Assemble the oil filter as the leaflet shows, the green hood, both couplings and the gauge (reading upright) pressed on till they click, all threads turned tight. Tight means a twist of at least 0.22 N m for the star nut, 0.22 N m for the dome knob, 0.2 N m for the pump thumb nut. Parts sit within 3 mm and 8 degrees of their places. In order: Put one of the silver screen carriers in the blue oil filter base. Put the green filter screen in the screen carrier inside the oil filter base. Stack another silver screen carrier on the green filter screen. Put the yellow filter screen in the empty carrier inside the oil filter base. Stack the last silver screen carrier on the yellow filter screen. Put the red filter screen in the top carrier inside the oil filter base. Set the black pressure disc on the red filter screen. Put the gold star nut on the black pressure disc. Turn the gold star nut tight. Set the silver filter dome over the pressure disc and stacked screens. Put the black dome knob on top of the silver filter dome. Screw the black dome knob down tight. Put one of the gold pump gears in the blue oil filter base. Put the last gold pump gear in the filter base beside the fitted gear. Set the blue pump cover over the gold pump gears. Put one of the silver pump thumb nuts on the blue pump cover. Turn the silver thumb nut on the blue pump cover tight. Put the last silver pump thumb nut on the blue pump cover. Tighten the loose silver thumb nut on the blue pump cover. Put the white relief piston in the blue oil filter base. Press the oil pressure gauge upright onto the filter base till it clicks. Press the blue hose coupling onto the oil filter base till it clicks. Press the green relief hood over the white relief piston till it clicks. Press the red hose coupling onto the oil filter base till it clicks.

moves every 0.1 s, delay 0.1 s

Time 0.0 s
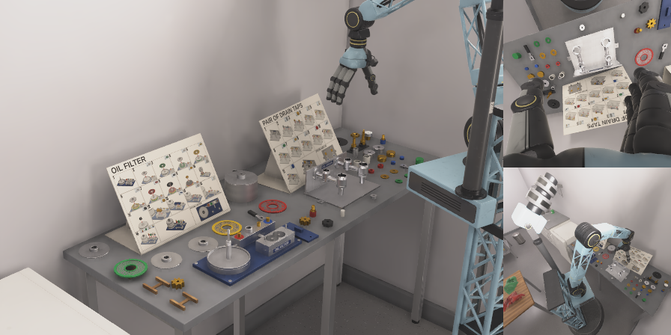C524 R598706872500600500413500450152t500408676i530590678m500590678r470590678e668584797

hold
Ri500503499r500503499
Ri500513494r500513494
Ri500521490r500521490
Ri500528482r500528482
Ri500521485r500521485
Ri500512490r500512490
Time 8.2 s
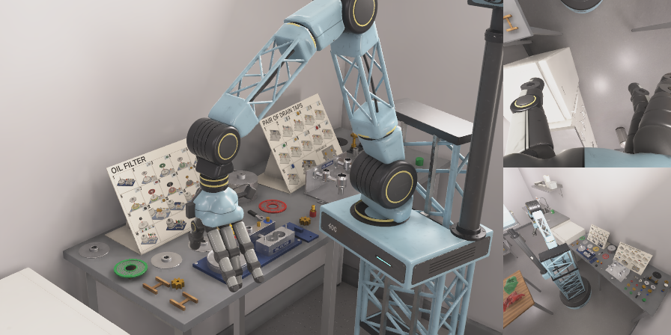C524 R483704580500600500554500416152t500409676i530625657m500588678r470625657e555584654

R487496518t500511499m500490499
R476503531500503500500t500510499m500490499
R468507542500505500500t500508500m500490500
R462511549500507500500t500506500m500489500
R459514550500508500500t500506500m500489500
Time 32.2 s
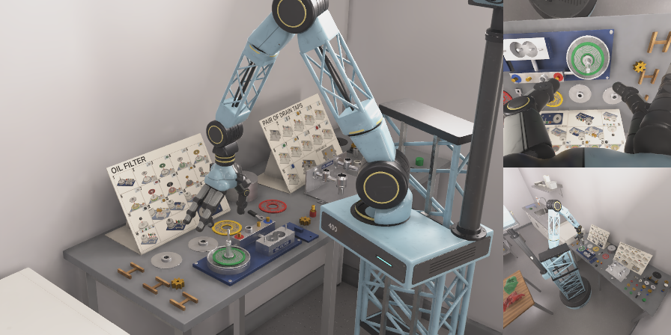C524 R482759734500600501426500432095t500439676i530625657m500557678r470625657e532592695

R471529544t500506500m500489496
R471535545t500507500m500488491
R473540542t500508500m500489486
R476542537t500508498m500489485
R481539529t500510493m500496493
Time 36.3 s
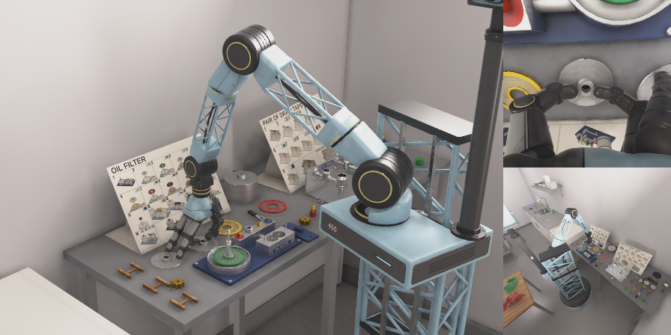C524 R463800763500600500426500432024t500473658i530616664m500521660r470615666e501628726

R505459493500499500500i500496502m500494498r500503497e518470482
R510450485500498500500t500505498i500496503m500493497r500502498e525461475
R515447477499497500500t500506498i500496503m500492497e530458470
R519446471500497499500t500506497i500496503m500491496r500494504e534457467
R522449467500497499500t500507497i500495503m500490496r500492505e537459466
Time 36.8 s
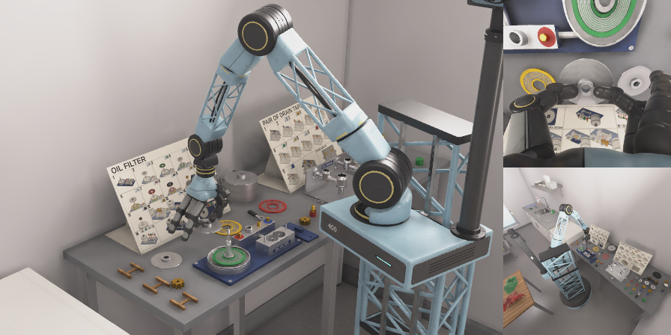C524 R468777756499600500428499430024t500474658i530611667m500521660r470616664e512612716

R525457461500497499500i500495503m500489495r500492505e537463466
R528466458499497499500t500508497i500495503m500488495r500492505e536468467
R527477459t500508496i500495503m500487494r500493504
R525488463499498499500t500509496i500495503r500493504
R519499472t500510495i500495503m500486493r500494503
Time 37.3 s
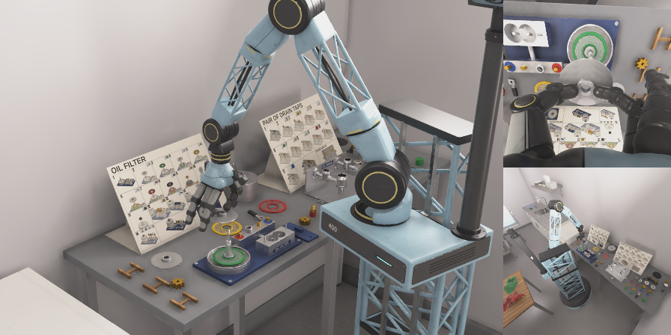C524 R481759736499600500432499427023t500474659i530604672m500520660r470604671e530593699

R513506481i500495502m500485493r500495503
R506511490i500496502m500484492r500495503
R502513496i500496502r500496502
R500509500
Ri500497501r500497501
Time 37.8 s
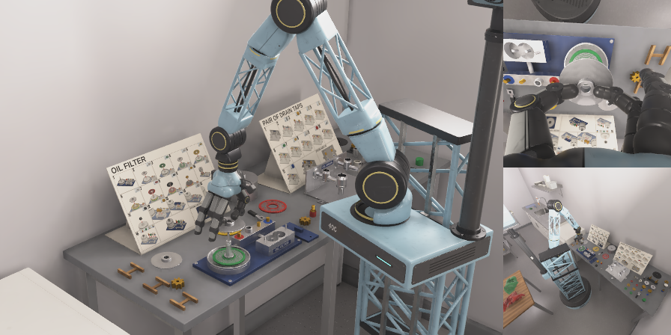C524 R486763729500600500432500426023t500474659i530598675m500520660r470597675e532592697

hold
hold
hold
R499513501502500500500
R499527501503500499500
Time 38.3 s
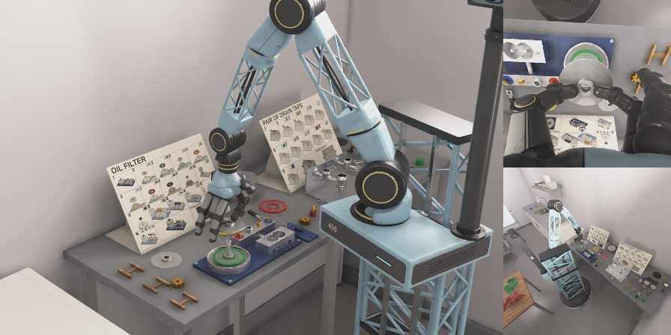C524 R485764729500600500432500426023t500474659i530595676m500520660r470595676e531593697

R499539500
R499541500501500500500
R501539500
R501534499
R500526500
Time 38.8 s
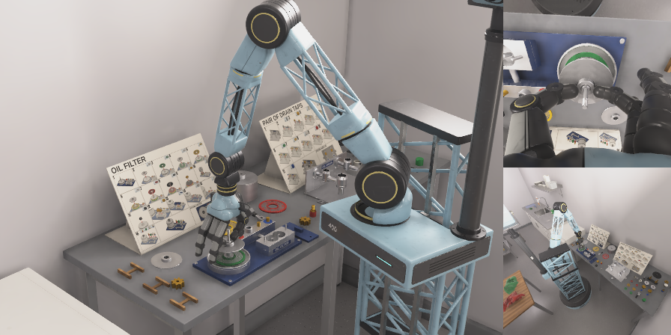C524 R485783729501600502432502426023t500474659i530595676m500520660r470595676e516604703

R500517500
R500507500
R500502500
hold
hold
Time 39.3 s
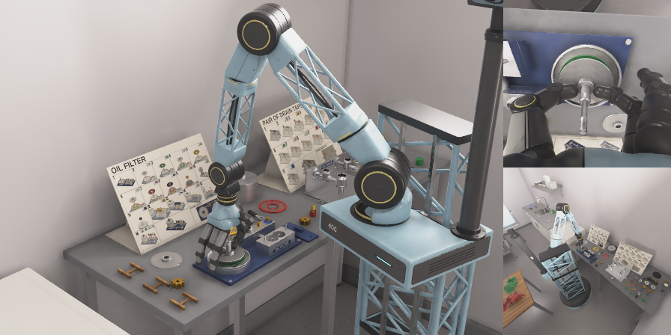C524 R485789729501600502432502426023t500474659i530595676m500520660r470595676e511609707

R500500500t500506497m500492496
R500501500t500499500m500499500
Rm500501500
hold
Rt500498500m500502500
R500498500t500497500i500507497m500504500r500507497
R500491500t500495500i500516491m500507500r500518490
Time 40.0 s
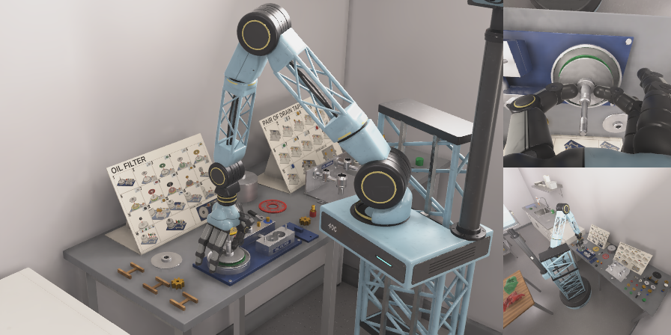C524 R485790729500600502432502426025t500473659i530595676m500521660r470595676e511609707

R501482499t500493500i500517491m500510500r500520488
R501469499t500492500i500516490m500510500r500518488
R500459500t500495500i500514490r500513490
R499458501t500497499i500511491r500509493
R500464501i500508493r500507495e525479479
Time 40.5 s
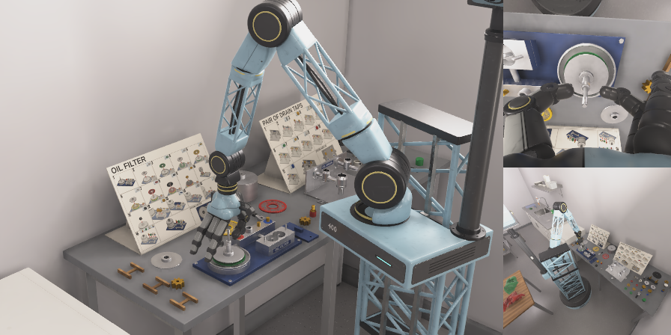C524 R485778729500600502432502426044t500465658i530616664m500532661r470618662e519601702

R500475505i500505496e517487486
R500484512
R501493529
R502499545500501500500
R502505558500502500500
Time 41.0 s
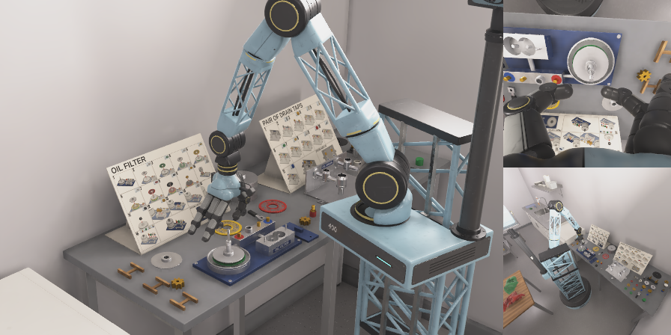C524 R485766735500600502432502426046t500464657i530625657m500534661r470625657e528595699

R503510565499503500500
R503516567499503500500
R503521566500503500500
R503526563500503501500
R503529560500503501500
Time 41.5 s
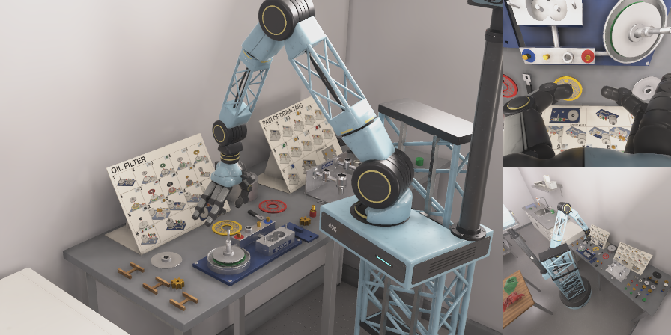C524 R487772767501600501429501429046t500464657i530625657m500534661r470625657e525604720

R503531555500503501500
R503531547
R502527535501501501500
R501522524
R500518512
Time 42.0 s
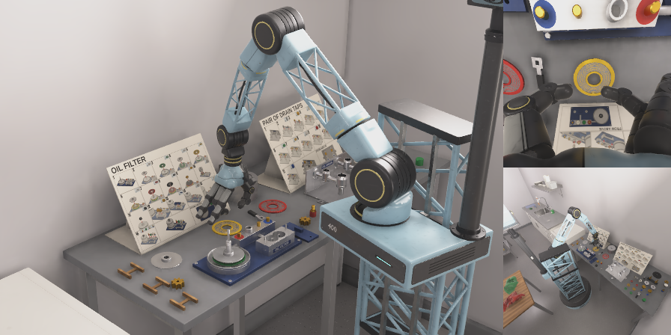C524 R488787793501600500427500432046t500464657i530625657m500534661r470625657e521619742

R500516504
R500510500e494507502
hold
hold
hold
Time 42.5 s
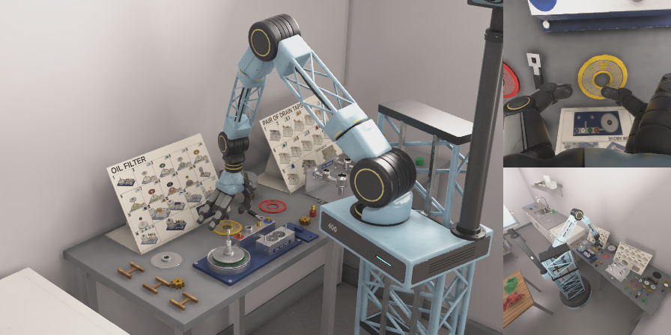C524 R488794796500600500427500432046t500464657i530625657m500534661r470625657e519624746

hold
hold
hold
hold
R500512500
R501523500499500500500
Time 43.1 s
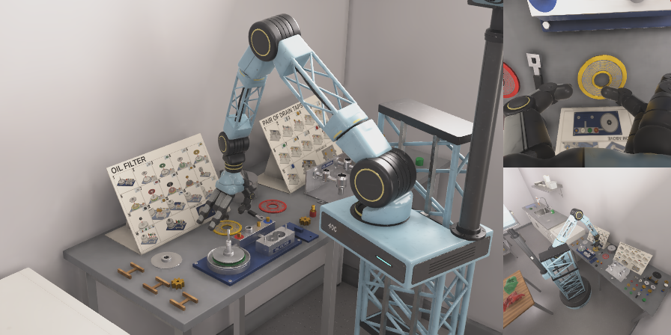C524 R488794796500600501427500432046t500464657i530625657m500534661r470625657e519624746

R501526500
R501518501
R501508499
R500502500
hold
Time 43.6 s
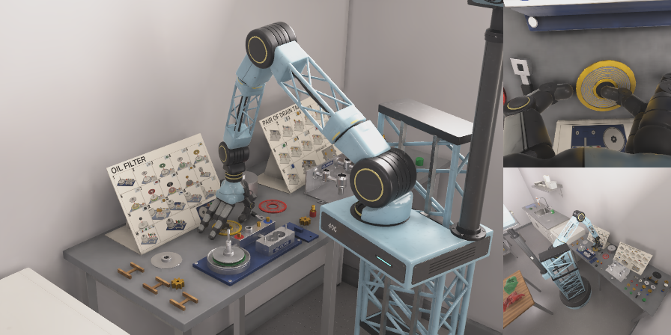C524 R489803796500600500427500432046t500464657i530625657m500534660r470625657e517631751

hold
Rm500498500
Rt500503500m500495500
hold
Rm500495500
Rt500505500m500495500
Rt500505500m500495500
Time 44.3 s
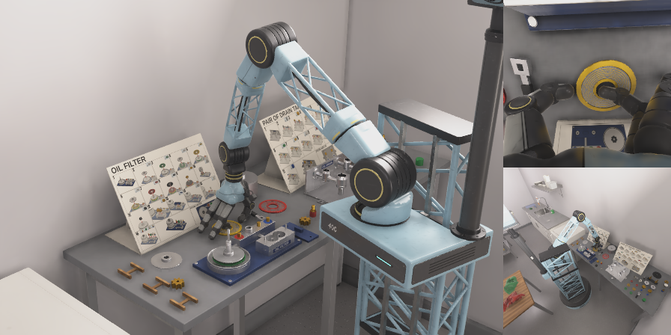C524 R489803796500600500427500432039t500467657i530625657m500529660r470625657e517631751

R500501499t500505500m500495500
Rt500504500m500495500
R500502500m500495500
Rt500498500m500499500
R500501500t500501499i500499501m500496498r500499501
Rt500502499i500496504m500494498r500496503
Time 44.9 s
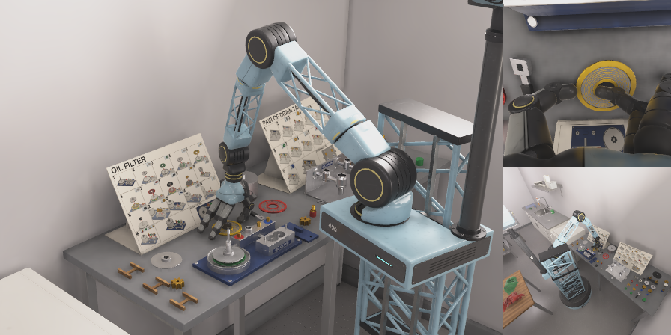C524 R489803796500600500427500432028t500471658i530625657m500523660r470625657e516631751

Ri500494505r500494505
Rt500504499i500494505m500494498r500494505
Ri500494505m500493498r500492506
Rt500505499i500493506m500492497
Rt500506499i500492506m500491497r500492506
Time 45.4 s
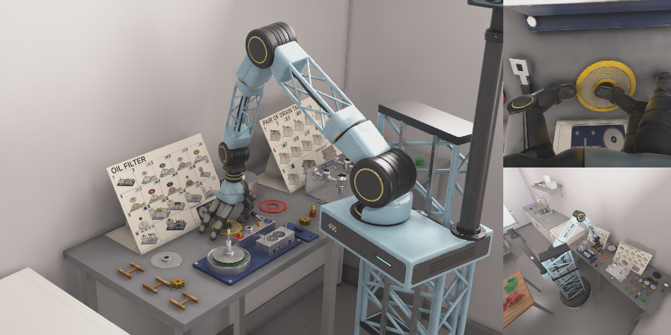C524 R489803796500600500427500432028t500471657i530620661m500522660r470619662e517631751

R501500500t500507498i500494504m500490496r500492506
R501494500i500495504m500489495r500492506
R500487499t500508497i500496503m500488495r500492505
R492482493i500497502m500487494r500492505
R482480483501499499500t500509496i500498501r500492505
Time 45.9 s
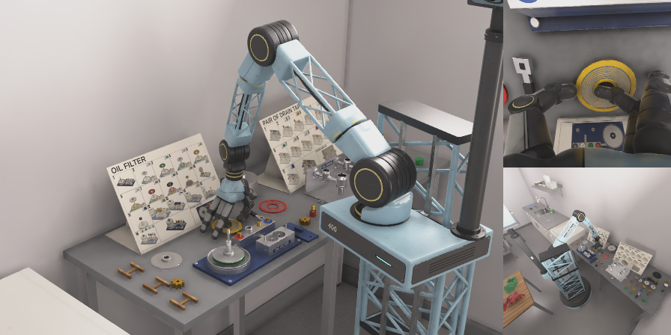C524 R488800796499600499426499432027t500471658i530611668m500522660r470610668e518629750

R470478471500497499500i500497502r500492505
R460477463500495499500i500495503r500492504
R454478458500494499500
R452480456501493500500
R452484455500492500500i500497502r500496502e480494460
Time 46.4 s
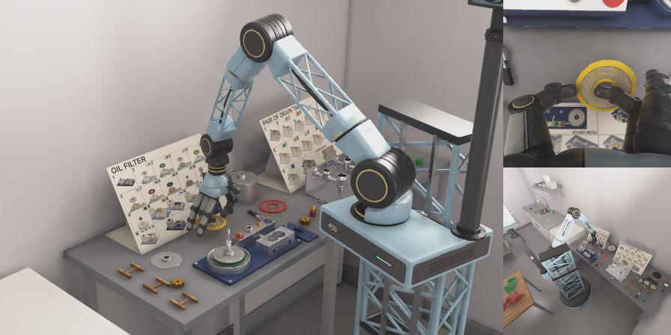C524 R472789781500600500431500428027t500471658i530606671m500522660r470599675e512622734

R451487455500492500500i500496502e480498462
R450491454500492499500
R450494454500492500500
R450497454500492500500i500498501
R450501454500492500500
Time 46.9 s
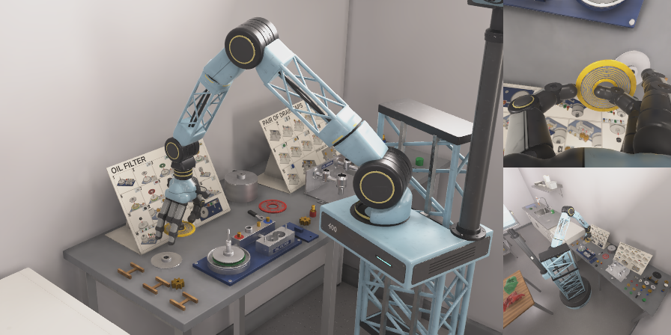C524 R447783758501600500441501419027t500471658i530601674m500522660r470595676e502621716

R450506453500493500500i500497501
R452508455500494501500
R457510460500495501500
R463511466500496501500i500497501e481520480
R473512475499497500500e484518484
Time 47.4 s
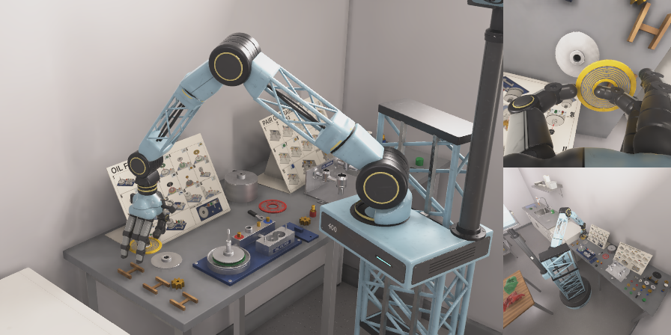C524 R422786735501600501451501413027t500471658i530598675m500522660r470595677e491629702

R482511484e489514491
R492512493e492511498
R498514498500500501500e495509501
R500510500e497505502
Re499502502
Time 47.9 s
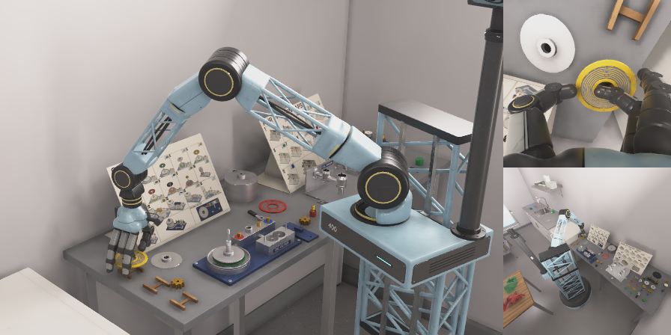C524 R414793727501600500454501411027t500471658i530596676m500522660r470595677e485637698

hold
R501500500
hold
hold
hold
R499507500501500498500
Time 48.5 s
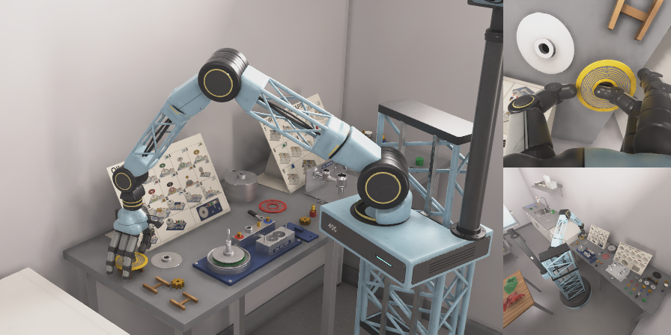C524 R414794727500600500454500411027t500471658i530596676m500522660r470595677e484638698

R498513499502500497500
R498515499
R499510499501500499500
R501506500
R501503500
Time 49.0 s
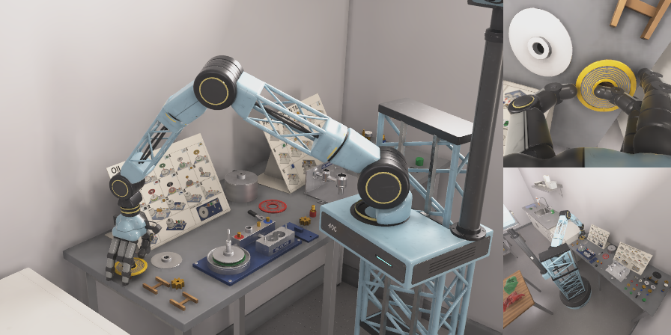C524 R413798727503600502454503411027t500471658i530596676m500522660r470596676e482642696

hold
hold
R500503499t500507497m500491496
Rt500502499m500497499r500499500
Rt500499500m500501500r500499500
Rr500501500
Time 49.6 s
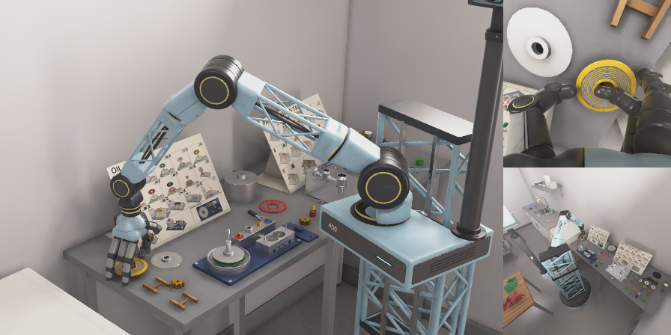C524 R413799727502600501454502411027t500471658i530596676m500522660r470596676e482642697

Rt500498500m500501500r500500501
Rm500501500
Rt500496500m500503500
R501501499t500494500i500509496m500508500r500505497
R501494499t500492502i500515492m500511500r500517489
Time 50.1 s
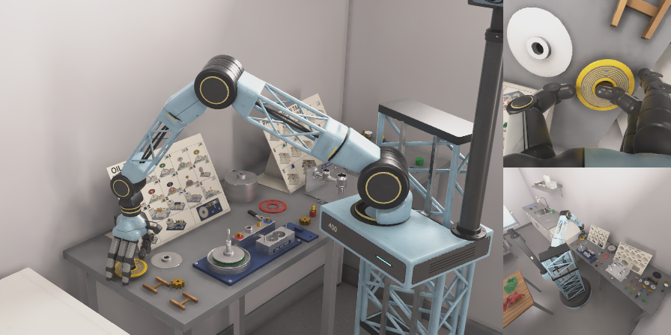C524 R413799728502600501454502411032t500469658i530596676m500524660r470597676e482642698

R500484499t500490507i500522487m500513504r500521487
R499473498t500490511i500517489m500512510r500519487
R498468496501501500500t500490514i500513490m500512514r500515489
R494469488500504501500t500490512i500507494m500511514
R491473481498506502500t500489508i500505496m500511509
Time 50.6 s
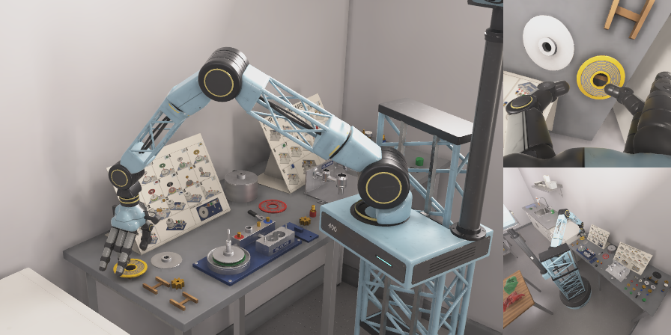C524 R413788726503600502453503412065t500455670i530619662m500543672r470621660e485636695

R492482482498506502500t500489504m500510504
R495491489499504501500t500489501i500505496m500510501
R498505495t500489499m500511500
R499513498t500487499m500512500r500501499
R500511500t500487499i500501499m500512500
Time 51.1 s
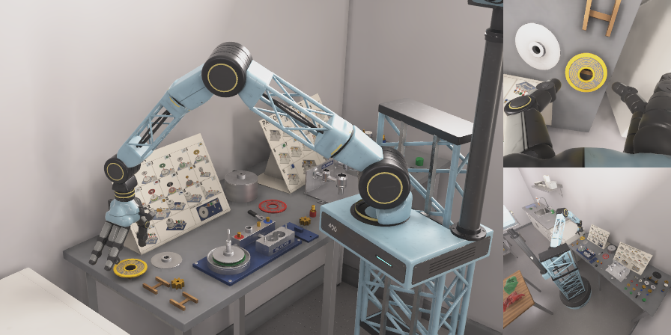C524 R410783720501600500447501415097t500438676i530624658m500559678r470624658e487632691

Rm500510500
R500499500
R500500500t500498500
hold
hold
